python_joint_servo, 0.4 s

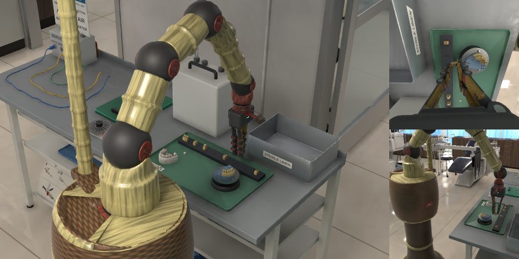R joints -28 39 29 78 -1 33 -84, 591 303 114, 0 -1 -100, -92 -39 0, 17. Torso joints 418. Base. Camera -417 -1181 1355, 41 74 -54, 88 -48 0
arm.servo_j([-0.497, 0.687, 0.503, 1.362, -0.011, 0.583, -1.467])
arm.gripper.move(0.017)
torso.move(0.418)
base.move(0.000, 0.000, 0.000)

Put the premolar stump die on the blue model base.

arm.servo_j([-0.532, 0.537, 0.579, 1.544, -0.008, 0.484, -1.555])
arm.gripper.move(0.010)
